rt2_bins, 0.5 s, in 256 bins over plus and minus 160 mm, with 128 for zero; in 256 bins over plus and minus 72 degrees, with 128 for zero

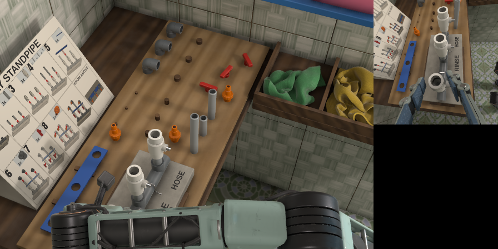R 543 253 212, 34 -48 -81, -82 -57 0, 51. Base. Camera 83 552 1156, 40 -48 -78, -77 -64 0

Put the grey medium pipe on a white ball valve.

0 127 128 147 128 128 128 162 128 128 128
